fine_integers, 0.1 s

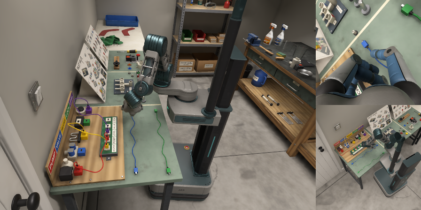R 397 122 62, 9 -63 -77, -10 76 -64, 0, tips 0 21 128, 20 0 157, 0 -19 96, -20 0 157. Base. Camera 292 1101 834, -4 -80 -59, -100 -1 8
39671,12171,6236,-1942,29028,-10508,0,0,2112,12842,1979,0,15743,0,-1882,9582,-2007,0,15722,0,0,0

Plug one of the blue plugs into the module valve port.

39832,10915,5382,-1937,29029,-10514,7,0,2786,12153,1972,0,15746,0,-2345,9864,-2053,0,15756,0,0,0
